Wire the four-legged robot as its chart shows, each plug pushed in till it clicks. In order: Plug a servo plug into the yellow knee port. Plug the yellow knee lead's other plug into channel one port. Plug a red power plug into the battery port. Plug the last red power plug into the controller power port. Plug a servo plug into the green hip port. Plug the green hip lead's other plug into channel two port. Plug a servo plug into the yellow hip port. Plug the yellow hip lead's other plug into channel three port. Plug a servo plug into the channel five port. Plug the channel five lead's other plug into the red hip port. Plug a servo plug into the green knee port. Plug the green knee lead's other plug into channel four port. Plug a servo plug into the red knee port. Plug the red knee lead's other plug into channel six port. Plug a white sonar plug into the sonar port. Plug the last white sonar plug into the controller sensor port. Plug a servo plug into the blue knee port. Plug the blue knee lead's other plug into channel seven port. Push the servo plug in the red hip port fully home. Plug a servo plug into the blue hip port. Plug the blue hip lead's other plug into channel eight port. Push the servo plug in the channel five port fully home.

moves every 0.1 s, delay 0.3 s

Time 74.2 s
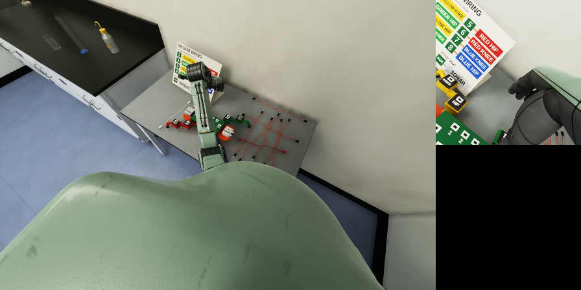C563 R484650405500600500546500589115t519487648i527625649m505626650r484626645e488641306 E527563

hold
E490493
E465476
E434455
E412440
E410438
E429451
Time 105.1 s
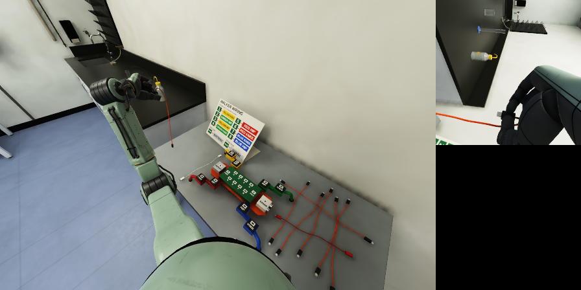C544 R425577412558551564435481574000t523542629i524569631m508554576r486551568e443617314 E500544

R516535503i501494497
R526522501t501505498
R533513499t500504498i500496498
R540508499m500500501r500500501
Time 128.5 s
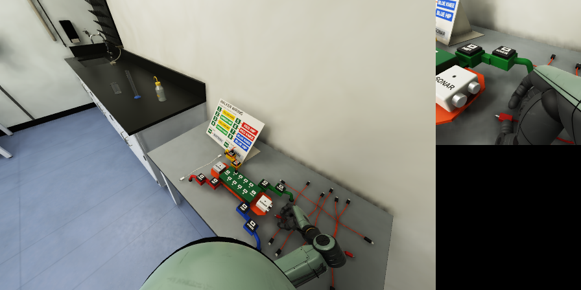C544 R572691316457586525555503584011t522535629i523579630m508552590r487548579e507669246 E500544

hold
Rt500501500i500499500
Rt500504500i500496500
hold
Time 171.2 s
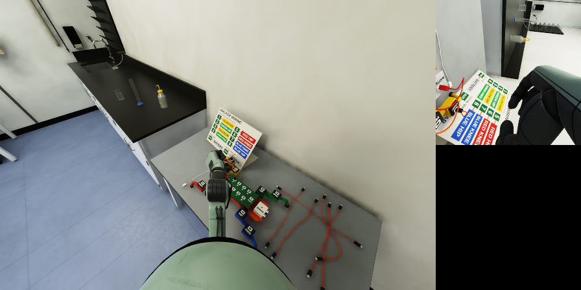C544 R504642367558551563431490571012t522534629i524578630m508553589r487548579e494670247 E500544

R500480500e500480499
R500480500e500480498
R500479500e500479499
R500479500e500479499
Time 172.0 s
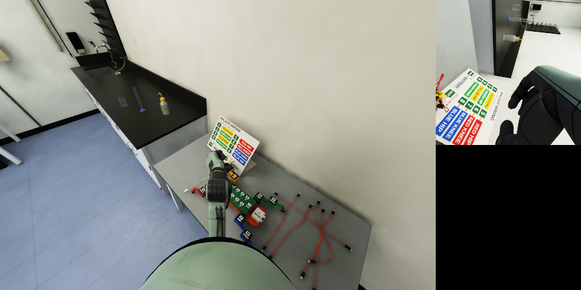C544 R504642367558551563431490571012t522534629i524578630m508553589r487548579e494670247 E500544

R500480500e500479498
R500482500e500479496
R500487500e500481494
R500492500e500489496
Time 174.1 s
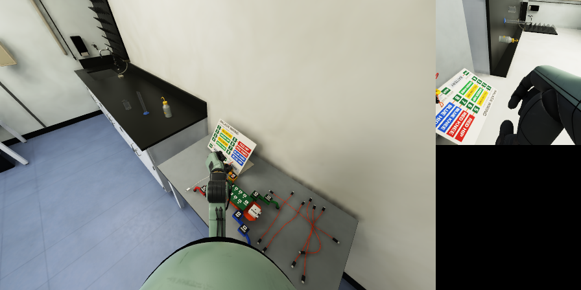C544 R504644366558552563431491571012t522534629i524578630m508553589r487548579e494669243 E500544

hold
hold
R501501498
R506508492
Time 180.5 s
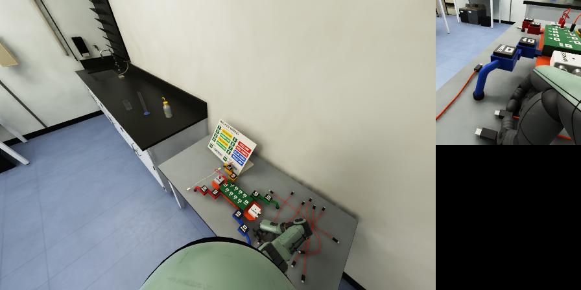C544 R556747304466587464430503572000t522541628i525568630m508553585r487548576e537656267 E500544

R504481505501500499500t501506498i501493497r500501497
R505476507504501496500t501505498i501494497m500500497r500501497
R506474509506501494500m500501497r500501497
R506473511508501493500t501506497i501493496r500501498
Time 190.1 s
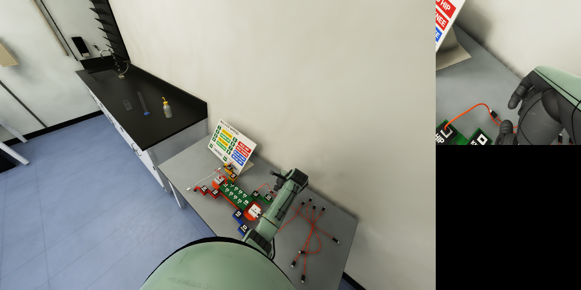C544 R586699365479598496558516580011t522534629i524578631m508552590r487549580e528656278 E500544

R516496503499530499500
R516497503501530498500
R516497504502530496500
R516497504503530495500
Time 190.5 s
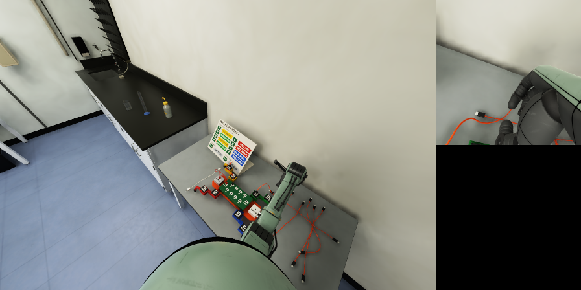C544 R594698367474596502586522545011t522534629i524578631m508552590r487549580e530653283 E500544

R516496504504529494500
R517497504505529493500
R517497504506529492500
R517497504507528491500
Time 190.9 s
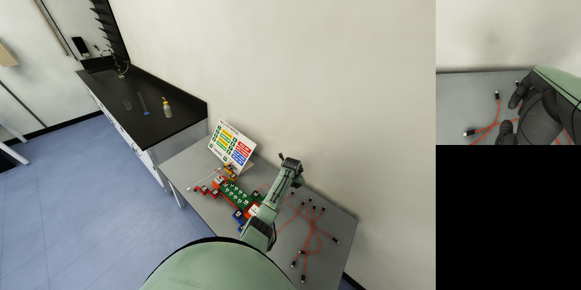C544 R602697369482597516598518501011t522534629i524578631m508552590r487549580e530651288 E500544

R518497505508527490500
R519497505509527489500
R521496505510526488500
R521497506510523488500
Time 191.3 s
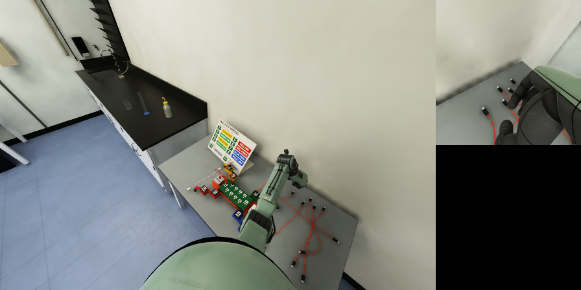C544 R610695371503596528591509460011t522534629i524578631m508552590r487549580e530647293 E500544

R513498504506514492500
R504499501502505497500
hold
hold
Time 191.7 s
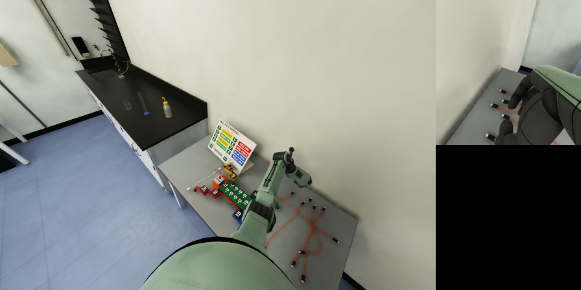C544 R621693374532588535570503429011t522534629i524578631m508552590r487549580e532641300 E500544

hold
hold
R501503500
R500508500e500508500
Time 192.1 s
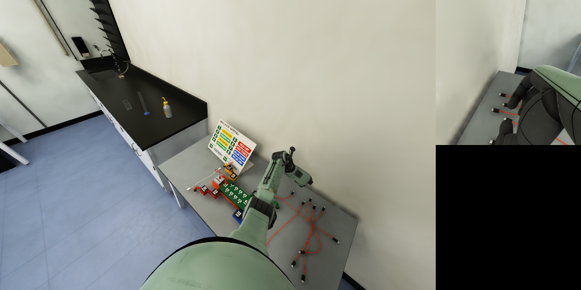C544 R622693374536587535567503426011t522534629i524578631m508552590r487549580e532640302 E500544

R500513500e500516499
R499519500e499521499
R500522500e500521500
R500527500e500521500
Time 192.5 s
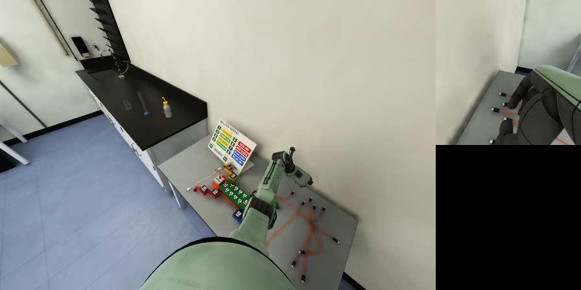C544 R622694374536587535567503426011t522534629i524578631m508552590r487549580e532640301 E500544

R500524500e500521500
R500522500e500521500
R500521500e500521500
R500521500e500521499
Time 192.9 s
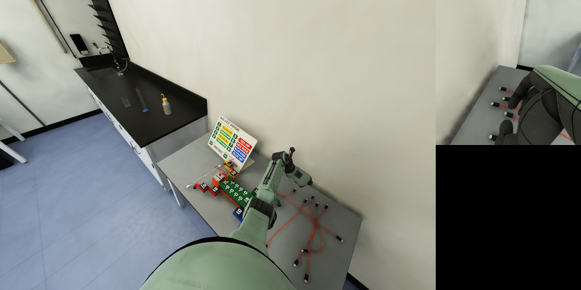C544 R622695374535587535567503426011t522534629i524578631m508552590r487549580e532640301 E500544

R500520500e500521499
R500520500e500521499
R500520500e500521499
R500520500e500521499
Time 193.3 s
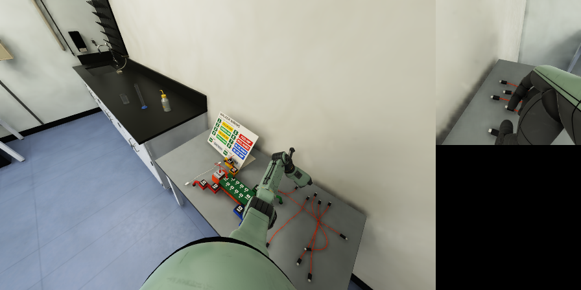C544 R622695374535587535567503426011t522534629i524578631m508552590r487549580e533640302 E500544

R500521500e500521499
R500521500e500521499
R500520500e500521499
R500520500e500521499
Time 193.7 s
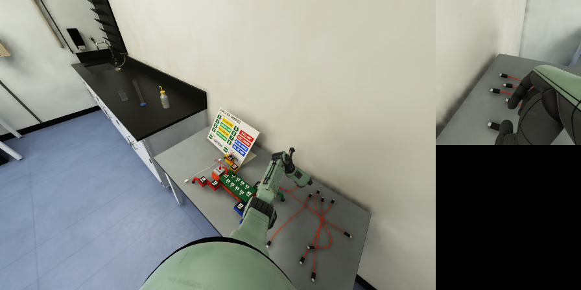C544 R622695374535587535567503426011t522534629i524578631m508552590r487549580e533640302 E500544

R500519500e499521499
R500516500e499522499
R499510500e499517499
R499504500
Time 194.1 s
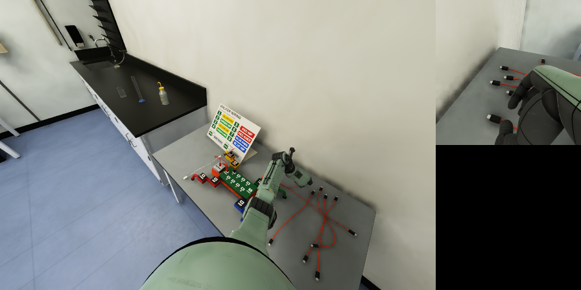C544 R622695374535587535567503426011t522534629i524578631m508552590r487549580e533640302 E500544

R500500500
hold
hold
R500501500
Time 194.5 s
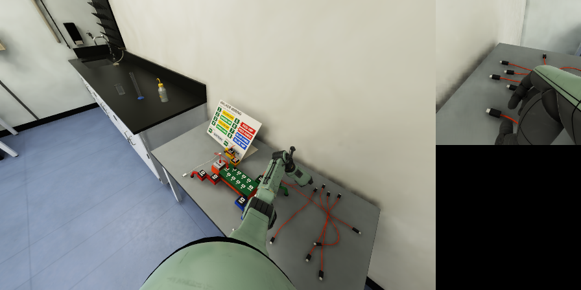C544 R622693374535587535567503426011t522534629i524578631m508552590r487549580e532640301 E500544

R501501500
R506503501
R512507502
R516511503
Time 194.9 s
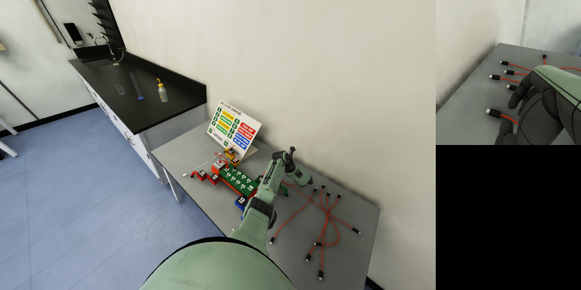C544 R622693374535587535567503426011t522534629i524578631m508552590r487549580e532640301 E500544

R518512504
R512513502
R506514500
R502512500
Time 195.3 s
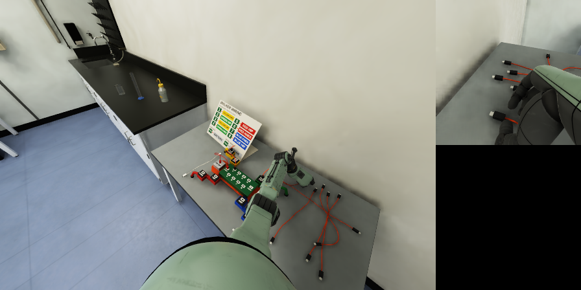C544 R627696375536587535567503426011t522534629i524578631m508552590r487549580e536636304 E500544

R500508500
R499505500
hold
hold
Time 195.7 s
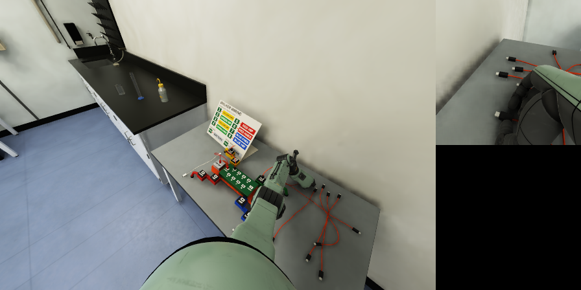C544 R631702375536587535567503426011t522534629i524578631m508552590r487549580e540630308 E500544

Rt500501500i500499500
Rt500505500i500495500
hold
Ri500495500
Ri500496501
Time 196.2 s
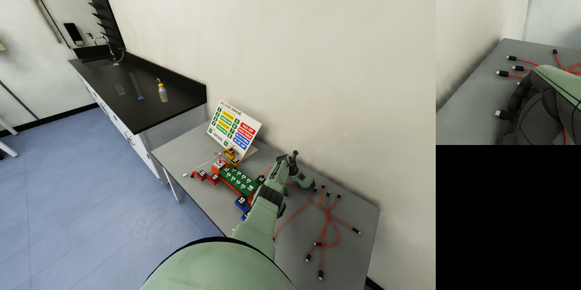C544 R631702375536586535567502426011t522535629i524578630m508552590r487549580e540629308 E500544

Ri500496501
Rt500502500i501495500
Rt500503500i501495500
Rt500501500i500499500
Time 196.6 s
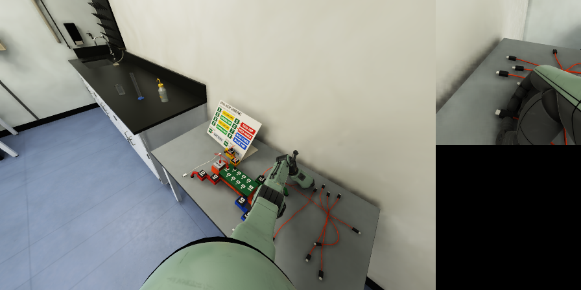C544 R631702375536586535567502426004t523539629i524572631m508552589r487549580e540629308 E500544

Rt500503498i500498498m500500499r500500499
Rt500506497i501494496m500500496r500500496
R499502499t501509495i502491495
R498494498t501508497m500500496r500500496
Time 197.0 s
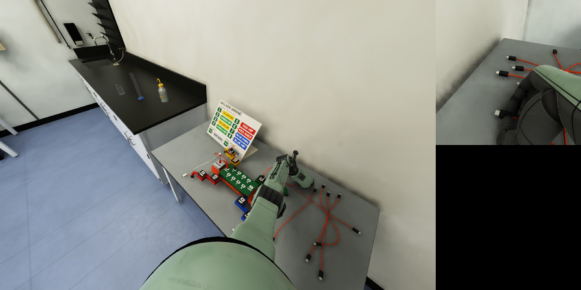C544 R631702376536586535567503426001t523540629i525569631m508552589r487549580e540629308 E500544

R496484497i501492496m500500496r500500497
R493478497499497501500t501506498i501493497m500500496r500500497
R490476498497492503500t501507497i501492496m500500496r500500497
R489475498496490504500m500500496r500501497
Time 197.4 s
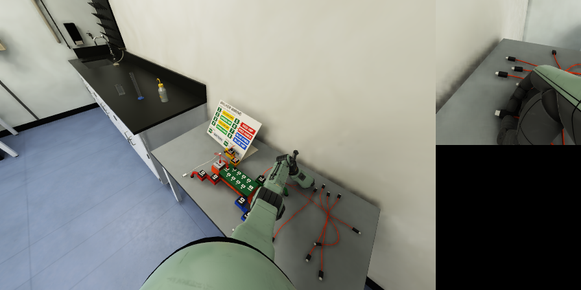C544 R630700375535587535567503426000t523542628i525569630m508552585r487549575e539631307 E500544

R487473499495487504500i501492496m500500496r500501497
R483471501493481505500m500500497r500501497
R479470503491476507500m500501497r500501497
R478470505491473506500
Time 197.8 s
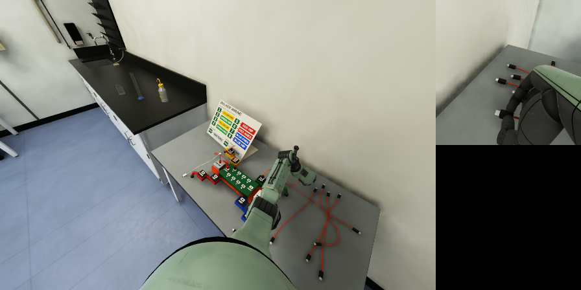C544 R625690374527590535575503434000t523541628i525569630m508552579r487549571e536639301 E500544

R479472506491470505500
R480474507492469504500
R480475508492470503500
R481476508493470501500
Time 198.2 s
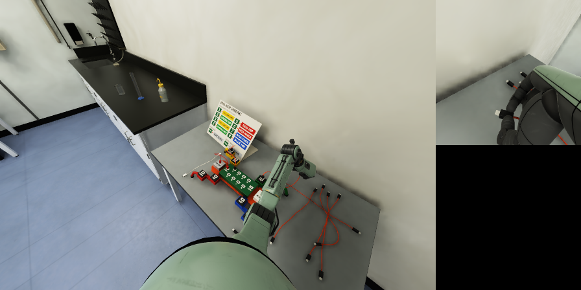C544 R615677375507595529594503466001t523541628i524569630m508553576r487551568e533643297 E500544

R482476508494469500500
R482477508495469498500
R482478509495469496500
R481479510496469495500
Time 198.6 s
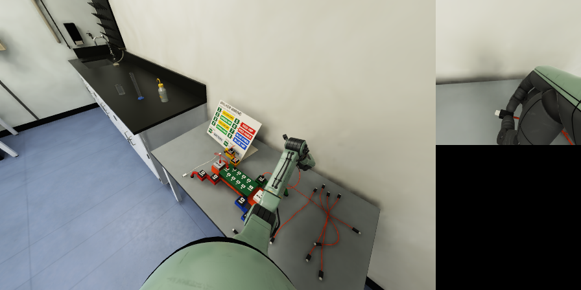C544 R606666378494598518599504511001t523541628i524569630m508553576r487551568e534644296 E500544

R479480510497470494500
R477483508498470493500
R475485507499470492500
R473488506500471490500
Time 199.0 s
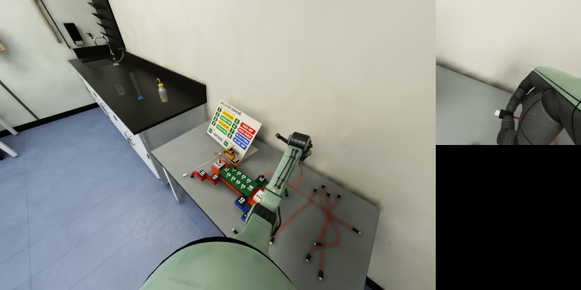C544 R598656382495600507583500555001t523541628i524569630m508553576r487551568e534643297 E500544

R471491504500472489500
R469495503501472488500
R468498502502472486500
R467501499502473485500
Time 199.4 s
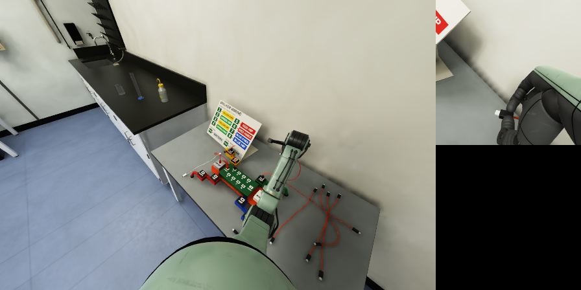C544 R587650385507600506550491586001t523541628i524569630m508553576r487551568e532645296 E500544

R466503497503474485500
R465506496504475484500
R465508495505475483500
R464509494506476482500
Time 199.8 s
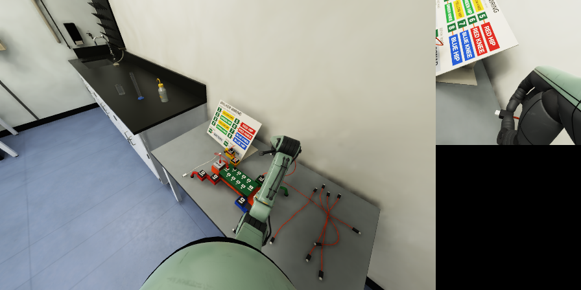C544 R573649385526595515507483598001t523541628i524569630m508553576r487551568e526651290 E500544

R463510492507477481500
R461511491508478480500
R459512490508479479500
R456514489509480478500
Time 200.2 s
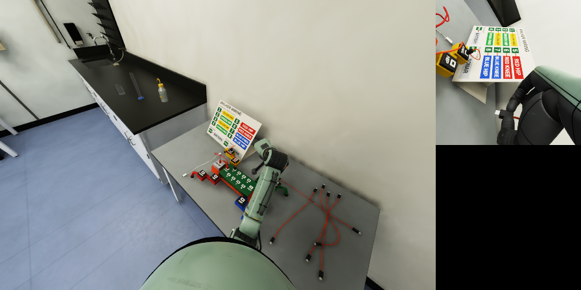C544 R558652384542584535465479591001t523541628i524569630m508553576r487551568e517659280 E500544

R456518488510482479500
R459524488509485483500
R466529490507489487500t501506498m500501500r500501500
R481531495
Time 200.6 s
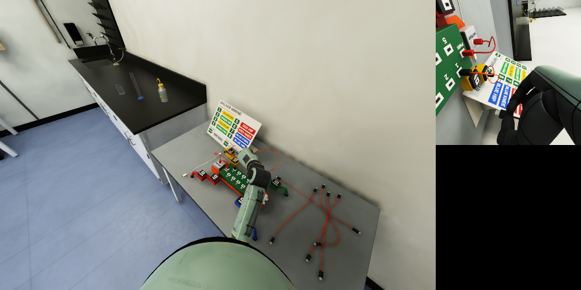C544 R540656381552561560433486573001t523541628i524569630m508553576r487551568e504667262 E500544

R495527499
R500515500500499500500i501493496
Rt501504499i501495497
Rt501502500i501497498
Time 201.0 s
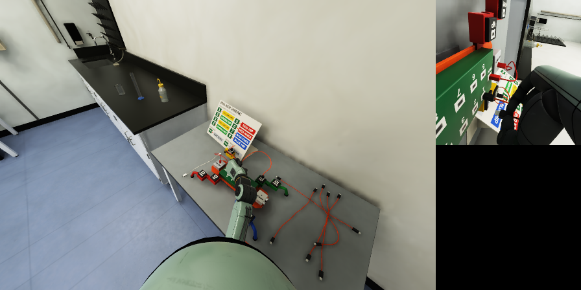C544 R528668378553548570423492563001t523541628i524568630m508554576r487552568e496669245 E500544

Rm500499501
Rr500500501
Rt500503499
hold
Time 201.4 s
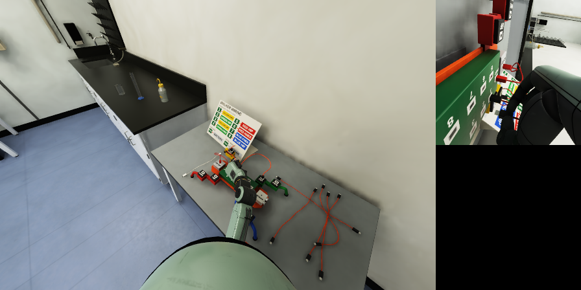C544 R528670378552548571422492562001t523541629i525569630m508554576r487552568e495669244 E500544

R500500500
R500502500500501499500
R501505501499502497500
R500507500499503495500
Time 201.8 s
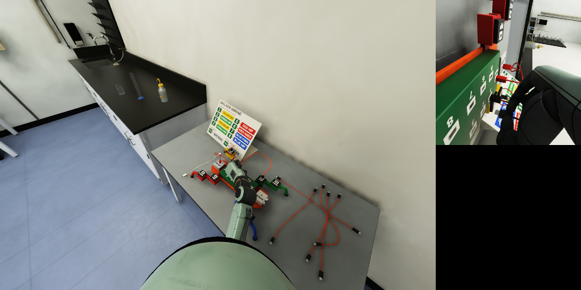C544 R528670378552548571422492562001t523541629i525569630m508553577r487552569e495669244 E500544

R500507500499503495500
R500506500
R501506500
R501506500
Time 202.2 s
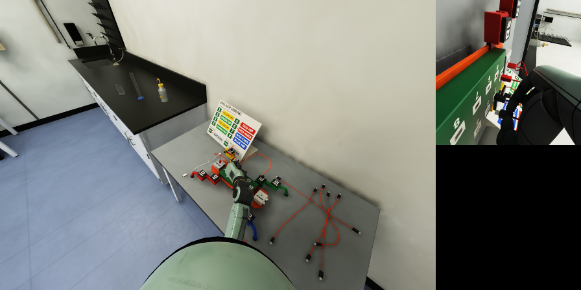C544 R528673378557546568424497565001t523541629i525569630m508553577r487552569e495669243 E500544

R500505500
R500503500
R500503500
R500503500
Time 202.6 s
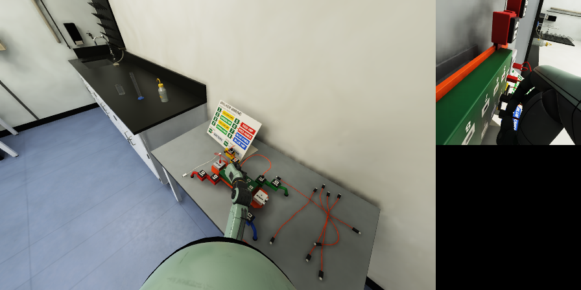C544 R529675378558545568425498566001t523541629i525569630m508553577r487552569e495669242 E500544

R500503500m500500501
Rt501504498i500496498
Rt501505498i500495498m500501500r500500499
Rt501506498i501494498m500501499
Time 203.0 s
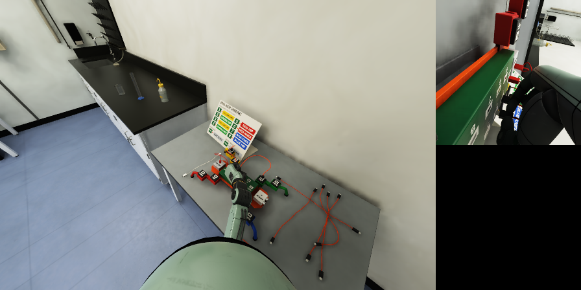C544 R529676378558545568425498566001t523541629i525569630m508553577r487552569e495669242 E500544

Rt501506498i501493497
Rt502508497i502492496
R501503501t502512494i502488493
R501506501t502513494i503487493
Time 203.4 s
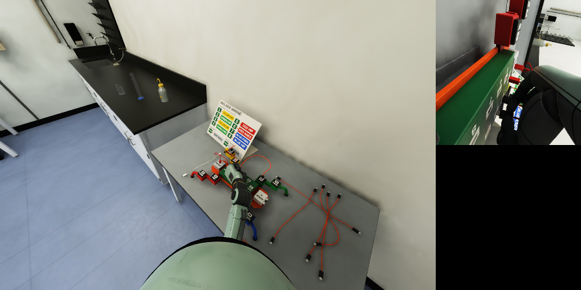C544 R529676378558545568425498566001t523541628i524569630m508554577r487552568e495669242 E500544

Rt502514493i503486492
R501505500t502514494m500500499
Ri501485492
R501504500t503513494
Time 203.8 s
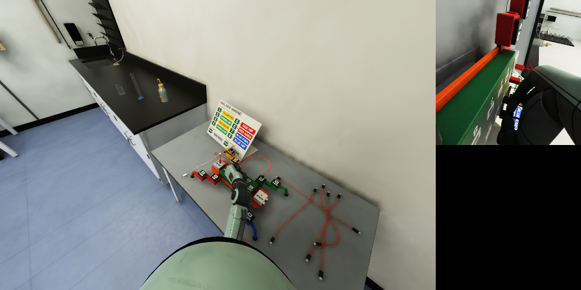C544 R529677378558545568425498566001t523542628i526569631m508554576r487552568e495669242 E500544

hold
hold
R501505501
R501508501
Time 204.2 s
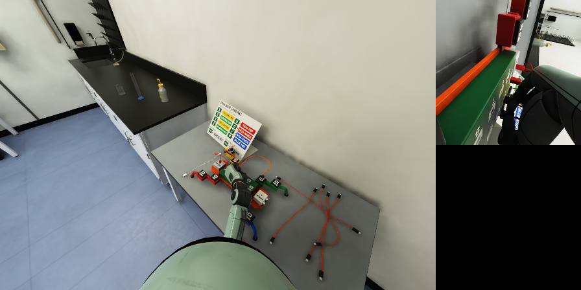C544 R529677378558545568425498566001t521542628i524569631m508554576r487552568e495669242 E500544

R502509501
R502509501
R502508501
hold
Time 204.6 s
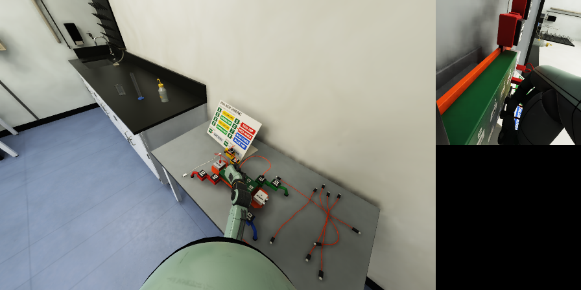C544 R529678378558545568425498566001t521542628i524569631m508554576r487552568e495669242 E500544

hold
hold
R501502501
R500498501
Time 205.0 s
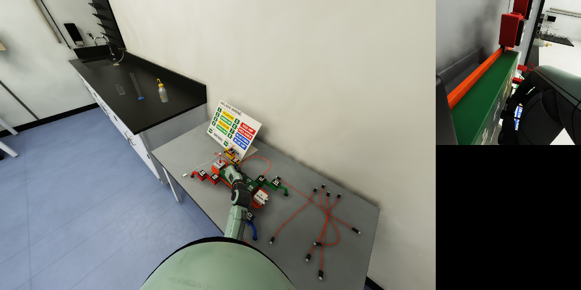C544 R529679378558545568425497566001t521542628i524569631m508554576r487552568e495669242 E500544

R500498501
hold
hold
Rt501507497i501492496
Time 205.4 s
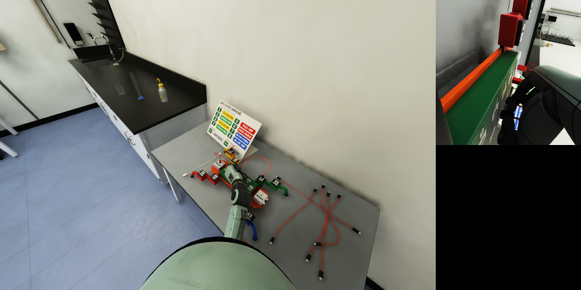C544 R528678378558546568425498566001t522542628i525568631m508554576r487552568e494669241 E500544

Rt499500500i500499500
Rt500499500i500501500
hold
Rt500499500i500501500
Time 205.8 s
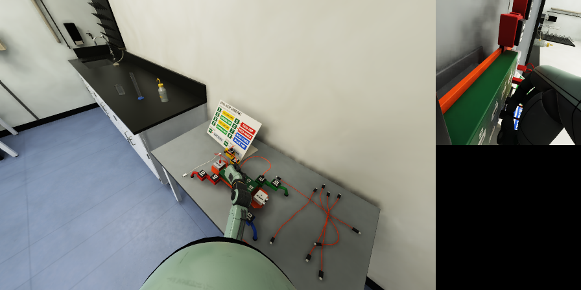C544 R528678378558545568425498566001t522541629i524568631m508554576r487552568e494669242 E500544

Ri500502500
Rt500495500i499506500m500500501r500500501
Rt500491501i499511499m500499506r500498505
Rt500494500i498511500m500499507r500499506
Rt500499500i498509500m500500507r500499506
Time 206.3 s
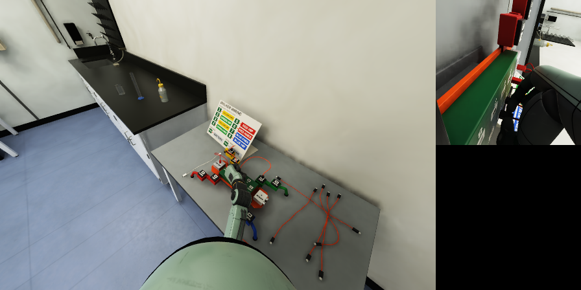C544 R528678378558545568425498566004t522539629i525570631m508554576r487552568e494669242 E500544

Rt500502499m500500507r500499506
Rm500499506r500498505
R497497496m500499505r500499504
R490491488i499501501
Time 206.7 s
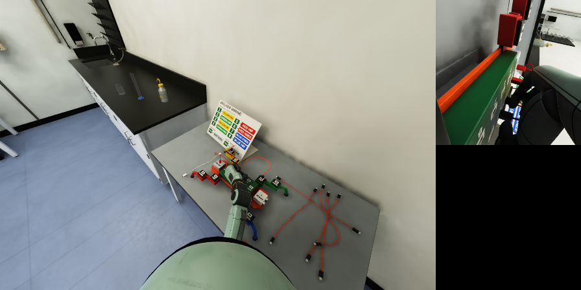C544 R528678378558545568425498566014t522533629i523580629m508553584r487550575e494669242 E500544

R486479484499503502500i500498501
R488465485497506507500i500496500
R501460489495510513500
R518464493494514517500i500498500
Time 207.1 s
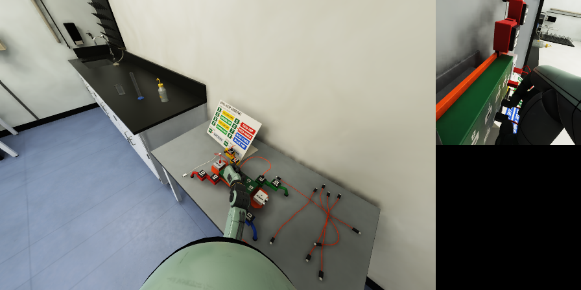C544 R526675374558546567425498566014t522534628i523582630m508552590r487549579e494669239 E500544

R533473496493517519500
R542483496493519521500i500499500
R545490496493521521500
R544494496494522521500
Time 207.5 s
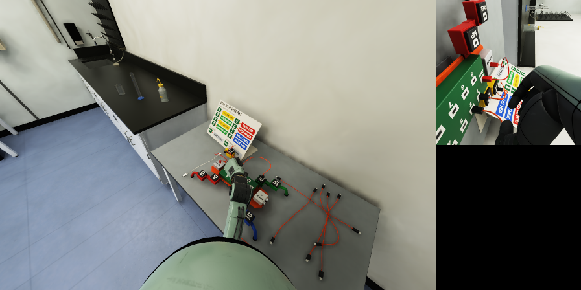C544 R529660369557562554439489578012t522534628i523579630m508552590r487549579e495669244 E500544

R541496497495523520500
R540498497496524519500
R538499496497525517500
R537499496498525516500
